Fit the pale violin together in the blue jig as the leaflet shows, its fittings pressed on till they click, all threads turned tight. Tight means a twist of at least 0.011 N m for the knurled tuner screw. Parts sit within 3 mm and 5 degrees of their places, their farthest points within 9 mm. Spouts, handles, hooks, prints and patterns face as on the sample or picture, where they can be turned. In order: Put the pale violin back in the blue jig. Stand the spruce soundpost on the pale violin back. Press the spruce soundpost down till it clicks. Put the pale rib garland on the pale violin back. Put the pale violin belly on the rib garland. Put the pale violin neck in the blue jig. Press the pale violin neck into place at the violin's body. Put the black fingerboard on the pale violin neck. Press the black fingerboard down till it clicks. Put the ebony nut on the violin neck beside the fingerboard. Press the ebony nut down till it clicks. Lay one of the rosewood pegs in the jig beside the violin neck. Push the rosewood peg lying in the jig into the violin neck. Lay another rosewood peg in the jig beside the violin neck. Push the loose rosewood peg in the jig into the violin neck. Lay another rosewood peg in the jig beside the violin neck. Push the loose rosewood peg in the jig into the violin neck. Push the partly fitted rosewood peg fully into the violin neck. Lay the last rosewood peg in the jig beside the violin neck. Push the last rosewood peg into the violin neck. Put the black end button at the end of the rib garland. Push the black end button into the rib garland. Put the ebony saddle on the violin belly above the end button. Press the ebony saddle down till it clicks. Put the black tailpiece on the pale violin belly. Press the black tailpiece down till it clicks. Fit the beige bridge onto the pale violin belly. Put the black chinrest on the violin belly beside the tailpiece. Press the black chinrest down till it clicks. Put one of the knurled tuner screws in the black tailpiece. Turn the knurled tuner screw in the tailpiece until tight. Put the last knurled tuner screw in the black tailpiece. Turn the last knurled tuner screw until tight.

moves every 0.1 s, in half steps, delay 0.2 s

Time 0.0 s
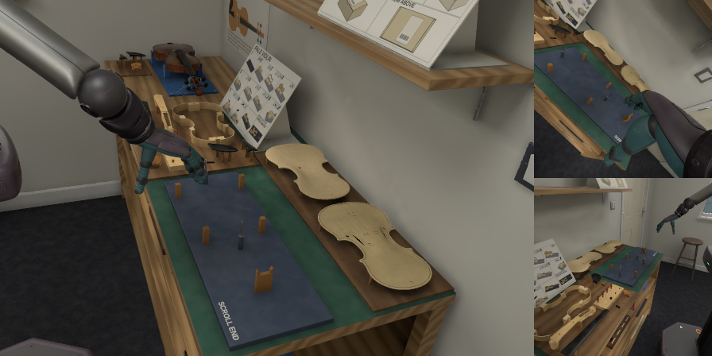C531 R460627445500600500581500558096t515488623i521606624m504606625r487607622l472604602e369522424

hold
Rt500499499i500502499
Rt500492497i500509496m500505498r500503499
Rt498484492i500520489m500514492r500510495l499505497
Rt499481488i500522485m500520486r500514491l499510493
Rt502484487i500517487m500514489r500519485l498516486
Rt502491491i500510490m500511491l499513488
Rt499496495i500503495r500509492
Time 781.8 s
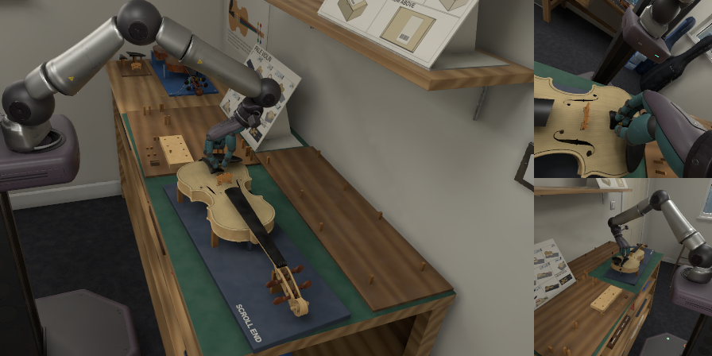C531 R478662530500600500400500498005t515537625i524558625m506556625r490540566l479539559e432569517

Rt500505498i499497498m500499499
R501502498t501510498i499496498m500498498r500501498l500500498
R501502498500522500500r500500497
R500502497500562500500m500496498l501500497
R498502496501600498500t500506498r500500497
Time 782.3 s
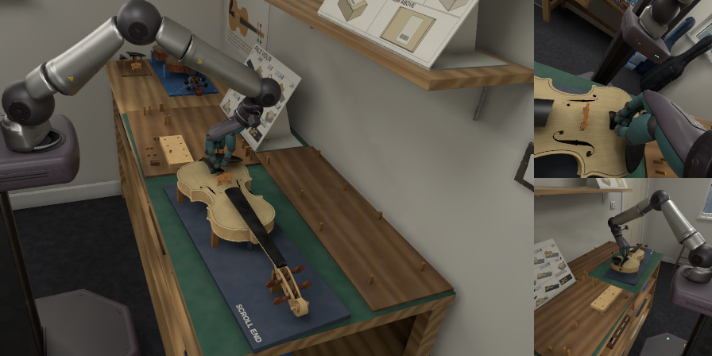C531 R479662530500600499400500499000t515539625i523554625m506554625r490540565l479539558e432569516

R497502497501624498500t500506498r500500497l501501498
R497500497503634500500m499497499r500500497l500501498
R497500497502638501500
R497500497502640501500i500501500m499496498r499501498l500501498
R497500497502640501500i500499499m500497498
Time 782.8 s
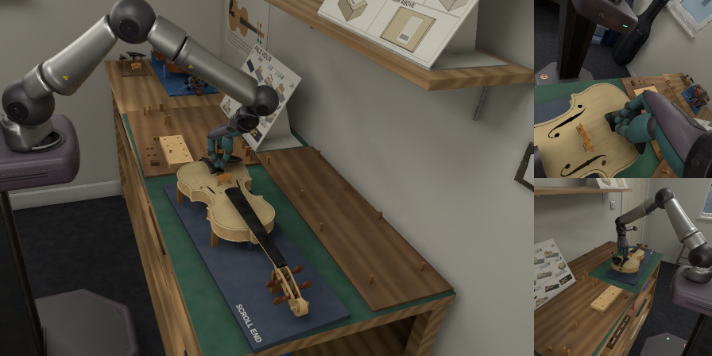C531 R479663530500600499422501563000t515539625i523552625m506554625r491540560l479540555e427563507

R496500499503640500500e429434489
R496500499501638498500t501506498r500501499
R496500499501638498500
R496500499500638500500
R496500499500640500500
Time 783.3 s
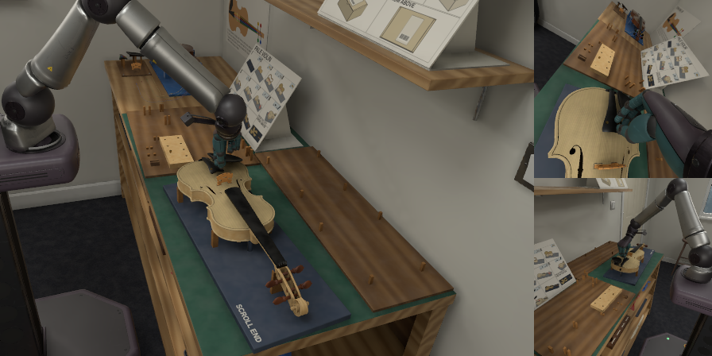C531 R478663530500600500506500600000t512541624i524554625m506552624r490541559l479541553e414551505

R496500499500638500500
R496502499501634498500
R497502500501624498500
R496502499500616500500e470486509
R496502499499618502500e485494509
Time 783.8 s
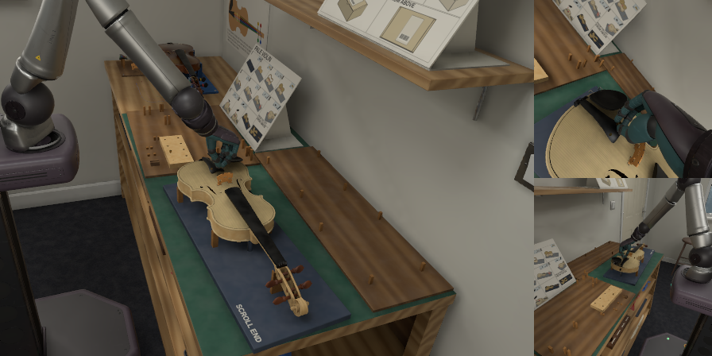C531 R478662530500600501584499554000t512540624i524554625m506551624r490541558l479541553e400543510

R497502500499624502500
R499500502500632500500
R499500502500636500500
R499500502498638499500
R499500502499638502500
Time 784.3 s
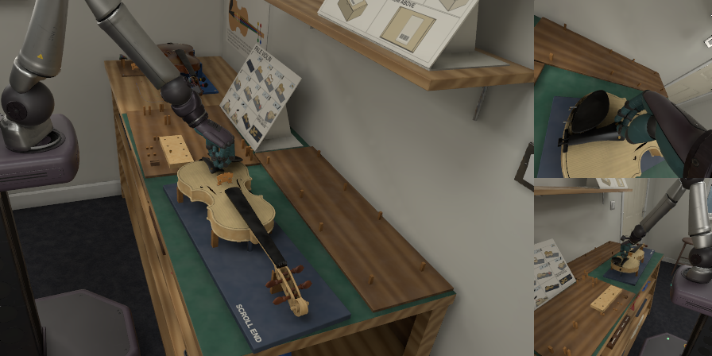C531 R478663530500600501596500472000t513540624i524554625m506552624r490541558l479541553e400543514

R499500502499638502500
R500500503499636502500
R500500503499636502500t502508498i499499500
R502500501499638502500
R501500498500638500500
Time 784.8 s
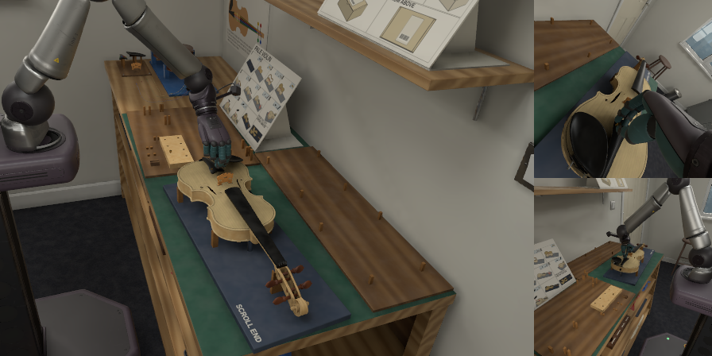C531 R478663530501600501542500409000t513538624i524554625m506551624r490541558l479541553e410548521

R501500498500632500500t502506498
R501500498500598500500t501503499i500499500e555550495
R501500498499558502500t500499500i500501500m500501500
Rt500497500i500503500m500503500
Rt501495500i500506500m500506500
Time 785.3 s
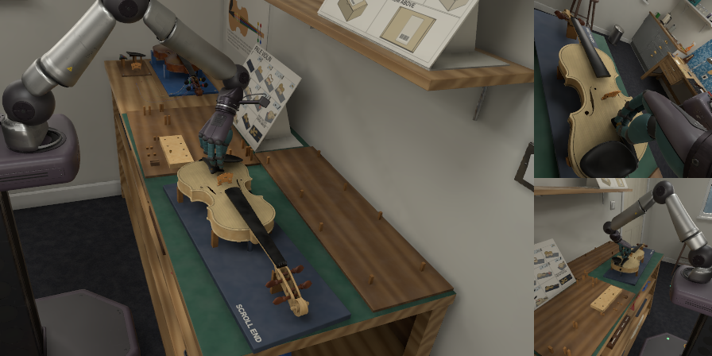C531 R478663530501600499452500412000t512538624i524554625m506551624r490541558l479541553e424561524

Rt502495500i500508500m500507501r500500502l500499502
Rt503497500i501508501l501498503
Rt502499500i501507501m500504501r500498504l501498503
Rr500498504l501499503
Ri501505501l500500502
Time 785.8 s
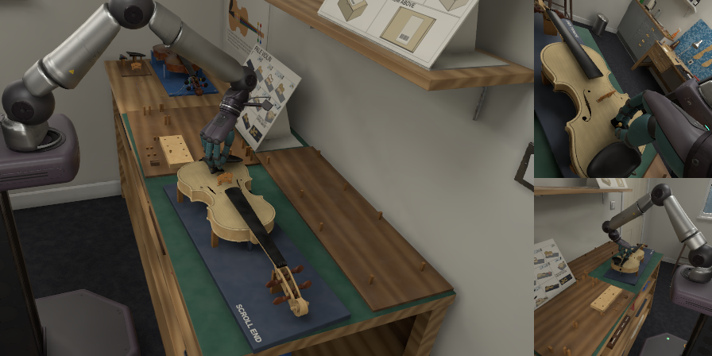C531 R478663530500600499446499416012t514532625i523560625m506559624r490541560l479539555e425562524

Ri501505501r500500502l500500502
Rr500500502
Rl500500502
Ri501505502m500500501r500501501
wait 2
R498502496e498500509
Re494498521
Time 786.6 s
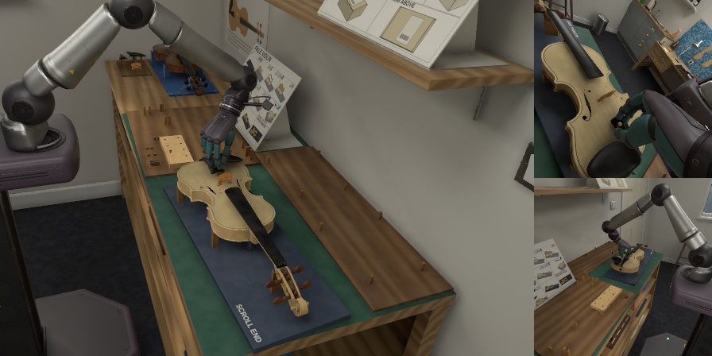C531 R478662530500600499446499416014t514532624i524561625m506561626r490540566l479539560e425562524

Re490498528
R497502497503482500500
R497500497501442498500e473474499
R497500497501404498500
R498498499500378500500
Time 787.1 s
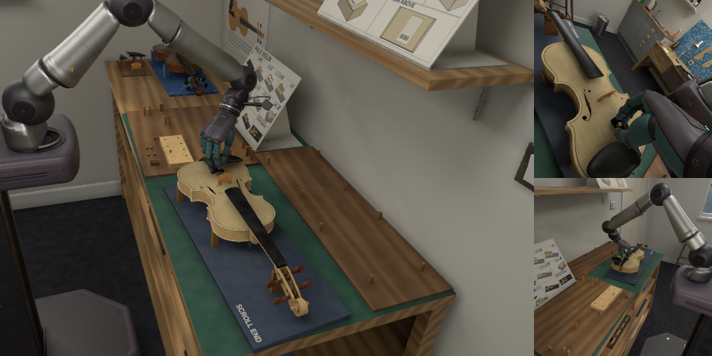C531 R478662530500600499450500413013t514532624i523561625m506560626r490540566l479539560e423560527

R498498499500366500500
R497498500500362500500i500498500m501502500
R496498499500362500500i499495499
R494498501498362499500m501503501
R496498499498362499500
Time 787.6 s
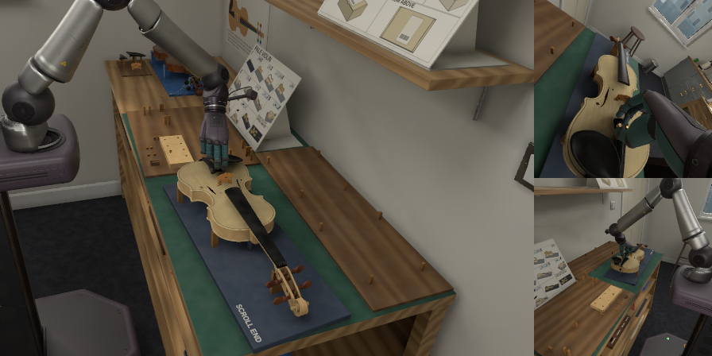C531 R479662530501600500531500405015t514532624i524565626m506560625r490540566l479539560e411549522

R494498501500362500500
R494498501500364500500m499499500
R493498499500364500500
R494500498501370498500e477488484
R495498496501380498500e492496507
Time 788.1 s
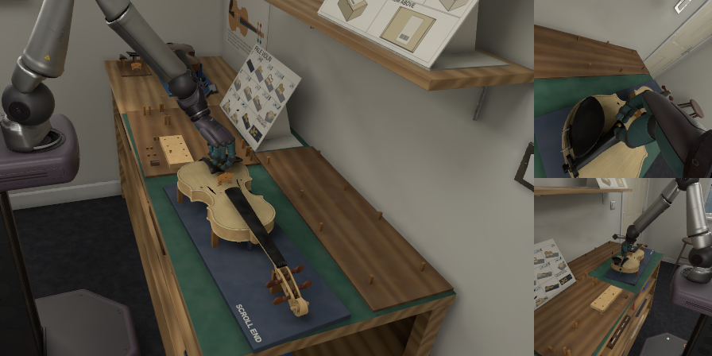C531 R479662530500600500595500469014t514532624i524561626m506562626r490540566l479539560e399542512

R495496496501392498500
R498496496500394500500
R500496497500386500500
R499498494502374501500
R498500493502368501500
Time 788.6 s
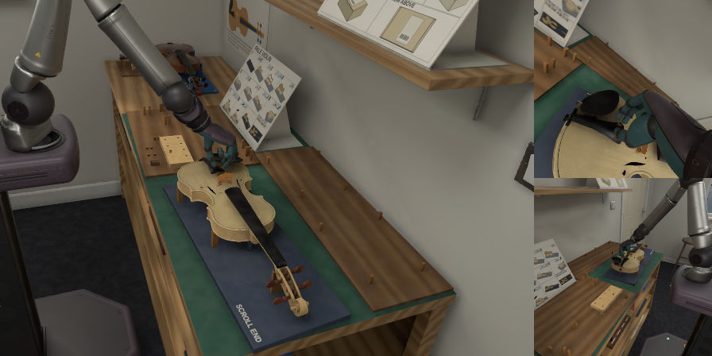C531 R478662530501600500588499548013t515533624i524561625m506561626r490540566l479539560e401543511

R498500493502364501500
R497500495502364501500
R498500496499364502500
R501500496499364502500
R501500498500364500500
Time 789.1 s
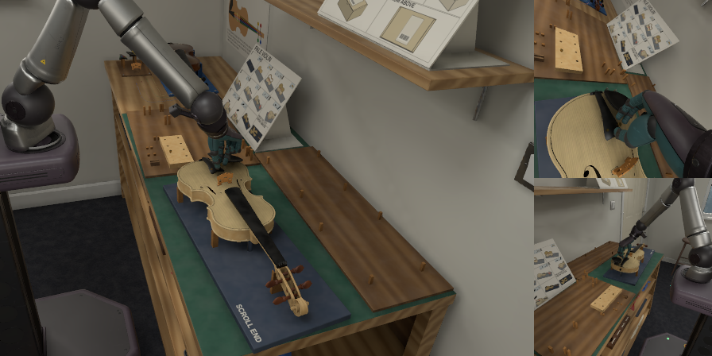C531 R478662530501600500515500599013t515532624i524561625m506561626r490540566l479539560e415552506

R501498498502364501500
R500498500500364503500
R500500500499364502500
R500502503499364502500e544548554
R500502503499364502500
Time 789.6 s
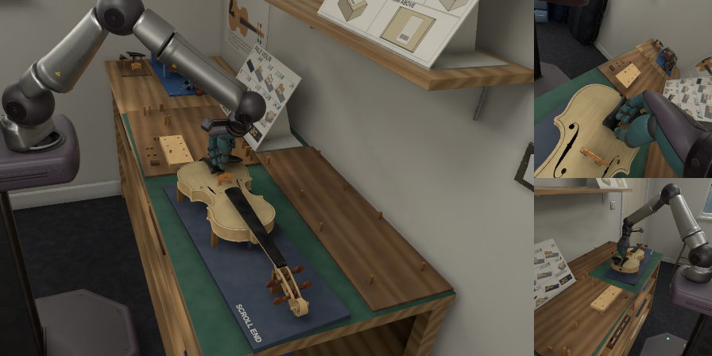C531 R478662529500600500429500570013t515532624i524561625m506561626r490540566l479539560e428564508

R502500504499386502500
R500500503499426502500
R500500503500462500500
hold
Ri500499500
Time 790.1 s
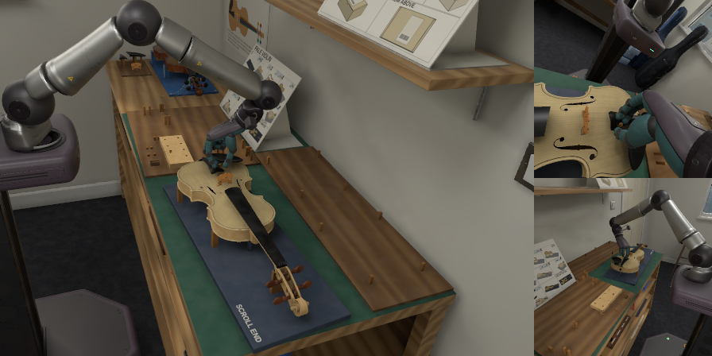C531 R479663530500600500400500504014t515533624i524561626m506561626r490540566l479539560e432569515

hold
hold
Rt500505500i500494500m500495500
hold
Rt500505500i500493500m500494500
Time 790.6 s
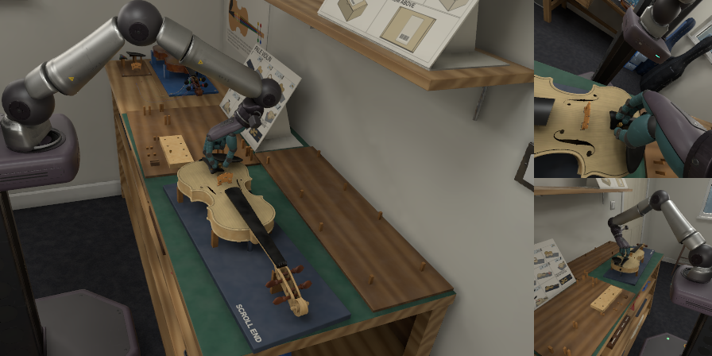C531 R479663530500600500400500498012t515533625i524561626m506560626r490540566l479539560e432569516

Rt500505500i499491499m500494500
Rt500501499m500497499
Rt501505498i499493497r500500499l500500499
R501504498500524497500t501507497i498493497m500499498r500500497l501500497
R500504497500564497500t501508498i498493497m500498499
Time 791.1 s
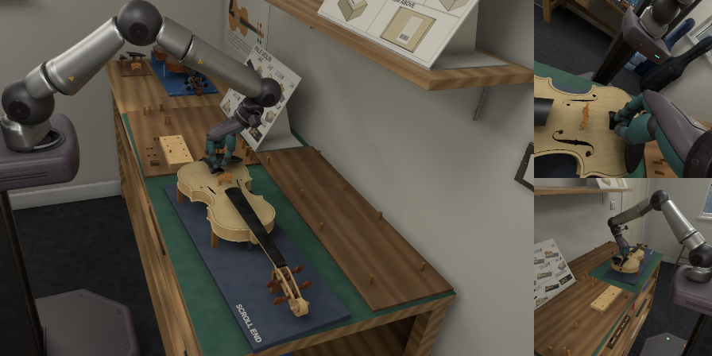C531 R478662530499600500400499498003t515537625i525557627m506553625r490540565l479539559e432569516

R500504497501602498500r500500497l501500497
R500504497501624498500r500500497l500500497
R498502496502634501500i500497499m500497499
R497502497502638501500i500499500r500501498l500501498e456454459
R497502497502640501500i499498499m500498499r499501498
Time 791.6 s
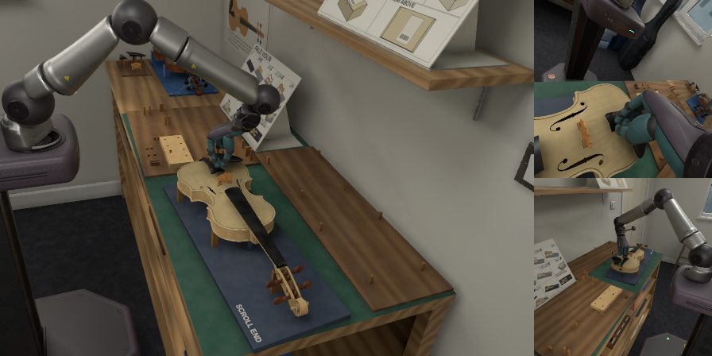C531 R479663530500600499417501555000t515539624i523552625m506553625r491540561l479539555e429565509

R497500497503640500500
R497500497501642498500
R497500497501642498500t501506498r500501499l500501499
R496500499502642501500e422438511
R496502499502640501500
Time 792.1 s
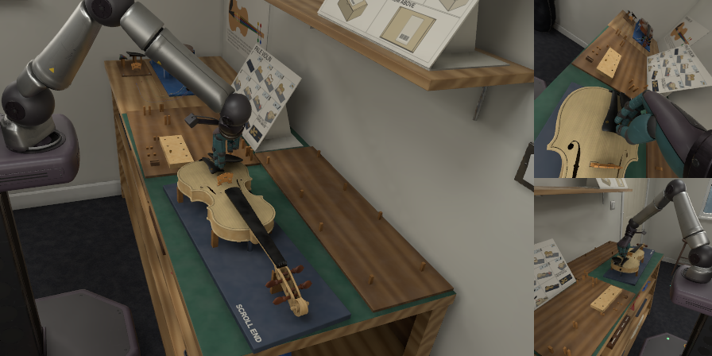C531 R479663530500600500496500600000t512539624i523552625m506553625r490541559l479540553e417554504

R496502499503640500500
R496502499501640498500
R494502498500634500500
R496502499500626500500
R496502499500618500500e470484509
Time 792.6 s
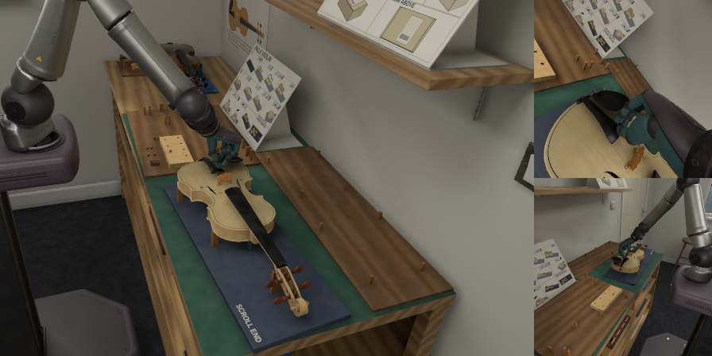C531 R478663530500600501579499561000t512539624i523552625m506552624r490542558l478541553e402544509

R496502499500620500500e485492506
R498502499500626500500
R498500499500632500500
R498500499500636500500
R497500500500638500500
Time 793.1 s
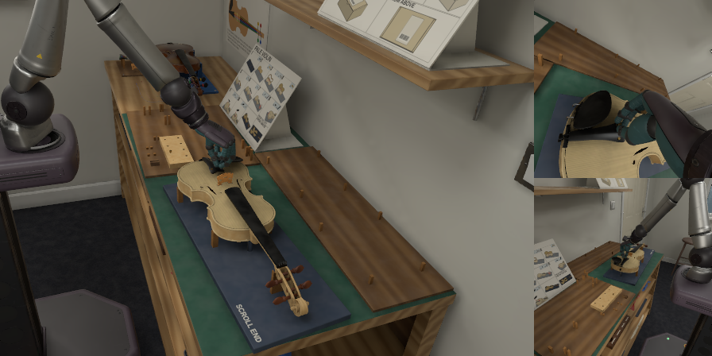C531 R478663530501600501598499482000t512538624i523552625m506552624r490542558l478541553e399542513

R497500500499640502500
R497500500499640502500
R497500500499640502500
R497500500500638500500
R497500500502638501500
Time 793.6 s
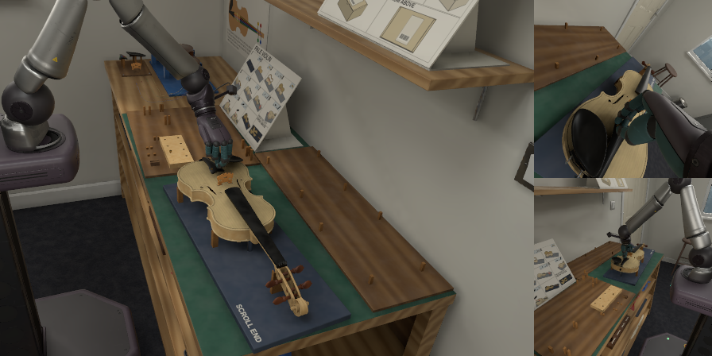C531 R479663530501600500543500410000t512538624i523551624m506552624r490542558l478541553e410549522

R498500499502638501500
R498500499500634503500t503506499i500499500
R498500499500602503500t501502500m500499500
Rt500498500i500501500m500500499
Rt500496500i500504500m500502500
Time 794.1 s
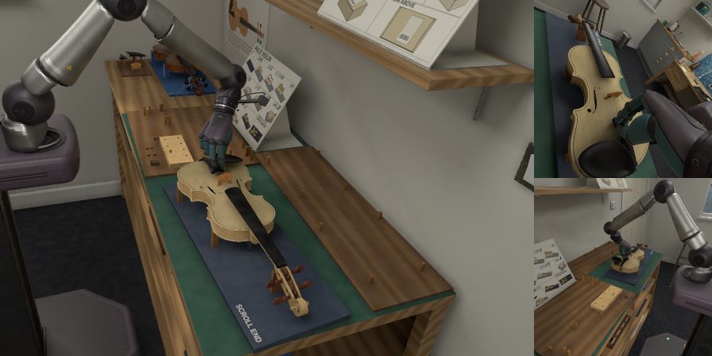C531 R479663530501600500456500410000t512538624i523550624m506553625r490542558l478541553e423560525

R498500499500510500500t500495499i500506500m500504499
Rt500496500i500505500m500504500
Rt500498500
Rt501500500i500503500m500503500r500500502l500500502
Rm500502500
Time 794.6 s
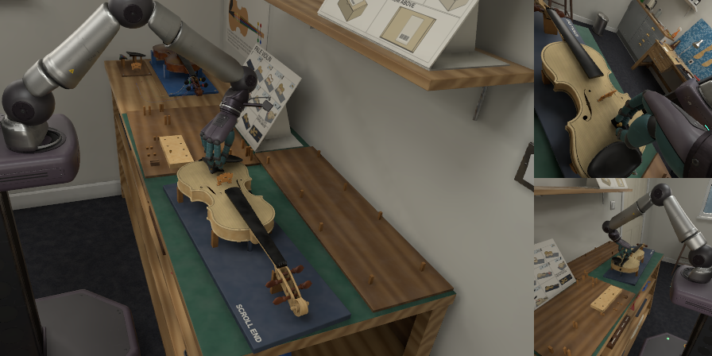C531 R479663530500600500446500416010t512533624i523557624m506558625r490542558l478541553e425562525

Rt501500500
Ri500501501r500499501l500499501
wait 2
R498500499500458500500
R497498500500414500500i501502500
R497498500500380500500i501503501
R494496501500366500500i501502501
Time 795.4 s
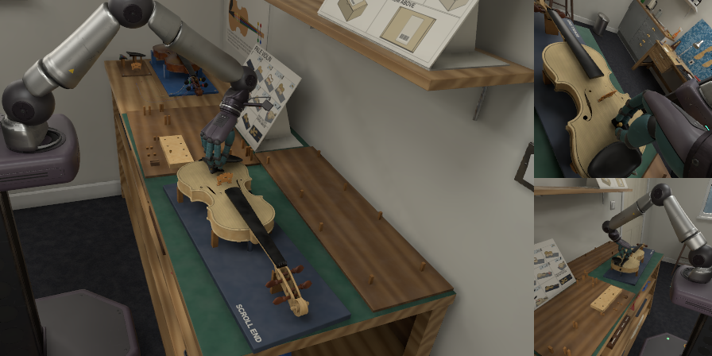C531 R479663530500600500454500411011t513533624i523557625m506560624r490541561l478540555e423559525

R496496499500362500500
R496496499500362500500i500499500
R496498499498362499500t501500501m500501501r500500502l501500501
R494498501498362499500i500501500l501499502
R494500501500362500500t502500500r500500502l501499503
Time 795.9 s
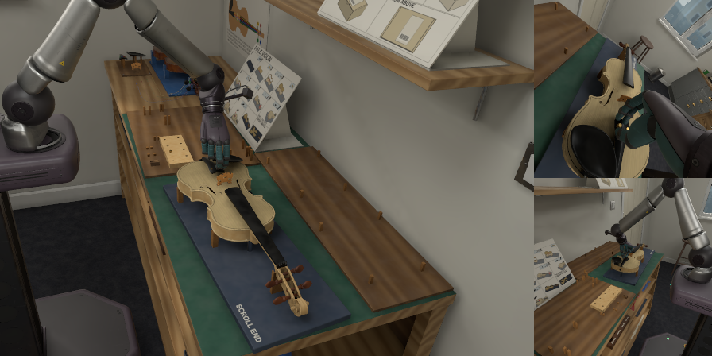C531 R479662530500600500542500409012t513533624i524559625m506560624r490541561l478540555e409548519

R494500501500362500500r500500502
R494500498500362500500r500500502l500500502
R494500498500366500500r500500502
R493500497501394498500e483492502
R497498495501424498500e491496527
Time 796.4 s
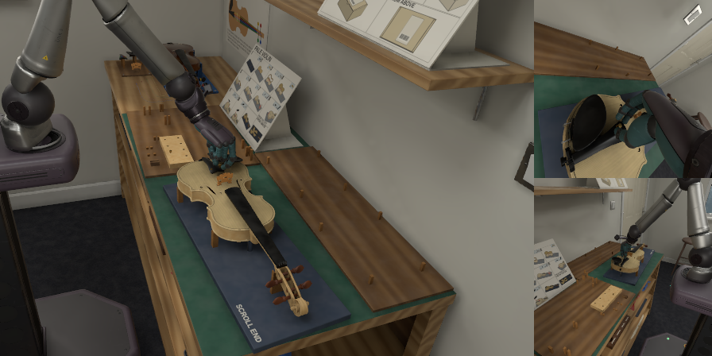C531 R479663530500600500598500482013t515533624i524561626m506561625r490541565l479539559e399542510

R499496494501450498500
R502496494501460498500t498497501
R501496496502466501500t498497501
R501496496500466500500t499499500
R500498497500468500500
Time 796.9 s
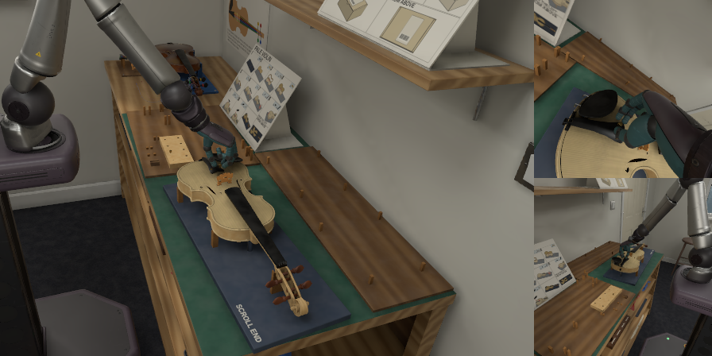C531 R478663530500600500595500531013t515533624i524561626m506561625r490541565l479539559e399542513

R500498497500464500500t500501500
R501498498500438500500
R501498498500406500500
R500500497500380500500r500500501
R498500496502368501500
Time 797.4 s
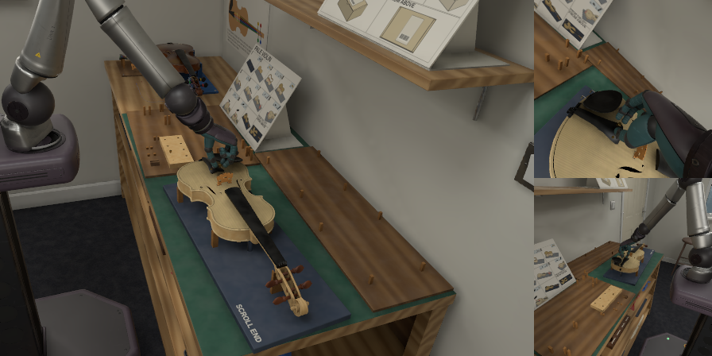C531 R478662530500600500581500558013t515533624i524561626m506561625r490541565l479539559e402544511

R497500495502364501500
R498500493502362501500
R499500494500362500500
R499502494500362500500t499499500
R500502497499362502500
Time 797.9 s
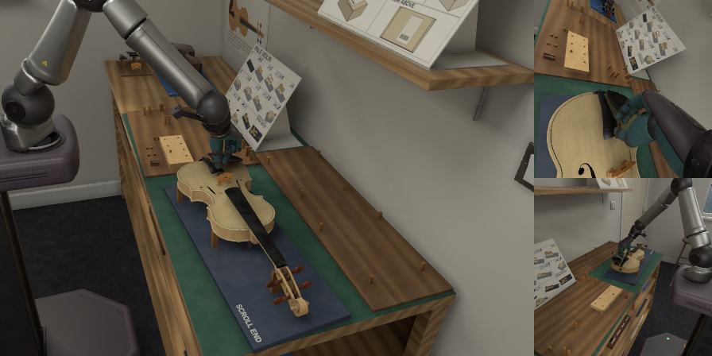C531 R478662530500600500514500599012t516534624i524561626m506561625r490541566l479539559e414551506

R498500499499362502500e567566528
R500500500499362502500
R500502500499366502500
R500502500499400502500
R500502500
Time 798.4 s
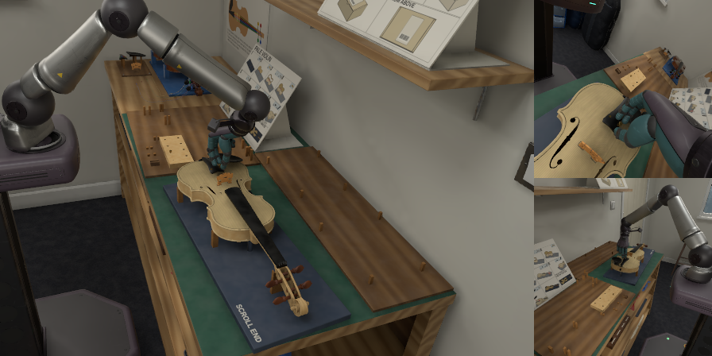C531 R479663530501600500421501561013t515533624i524561625m506561625r490541566l479539559e429565510

hold
R500502500500492500500
hold
R499502502t500505500i500495500m500495500
hold
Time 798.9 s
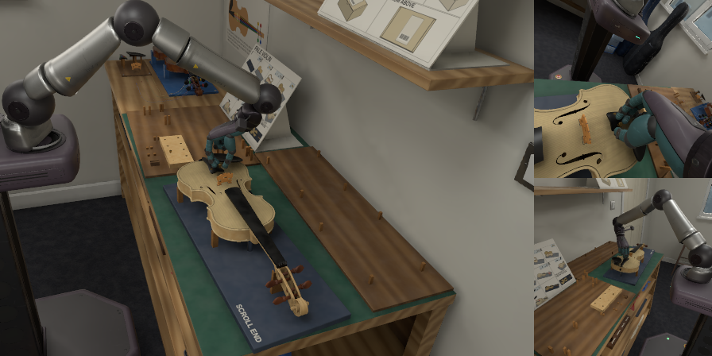C531 R479663530500600500405500530013t515533624i524561626m506561625r490541566l479539559e431568512

Rt500505500i500493500m500495500
Rt500505500i500492499m500495500
Rt500500499i499492499m500495500
Rt500504499i499495498m500499499r500500499
R501504498501506498500t501507498i498495498m500498498r500500497l500501498
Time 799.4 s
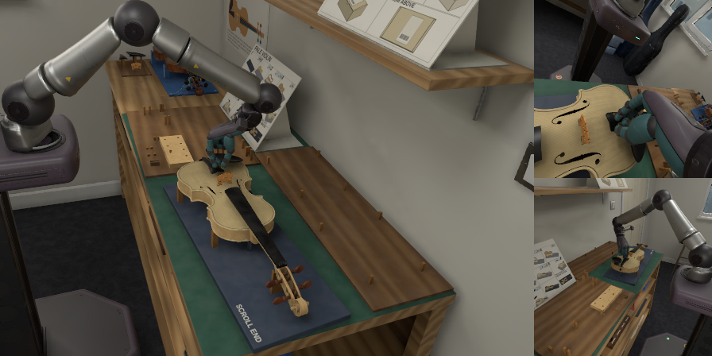C531 R479662530499600500405499530003t515537625i525557627m506554626r490541566l479539559e431568513

R501504498500540497500t501507498m500499498l501500497
R498504499500582497500t501508498i498493498m500497499r500500497l501501497
R498504499500616497500r500500497l501501498e468460466
R498504499501632498500t501506498i499495498m499495498r500500497l500500498
R498502499501640498500i500499500r500500497l500500498
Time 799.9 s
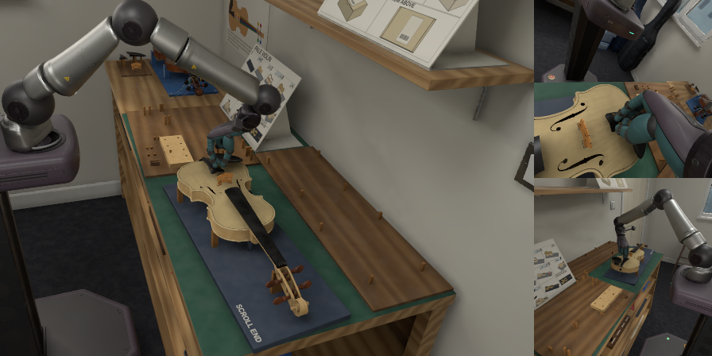C531 R479662530500600499414500552000t515539624i524554626m507555626r490541563l479540556e429565509

R498502499503642500500
R497500500503644500500i500499499r500501498l500501498
R497502500503644500500e423436503
R497500500502644501500
R497500500500644500500
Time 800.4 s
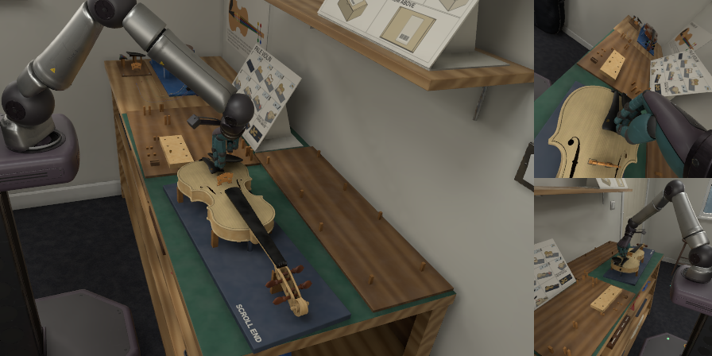C531 R479663530500600500490500599000t512540624i524551625m506552625r490541559l479541553e416553505

R497500500500644500500
R496502499500642500500
R494502498500626500500
R494502498500608500500
R494502498500592500500
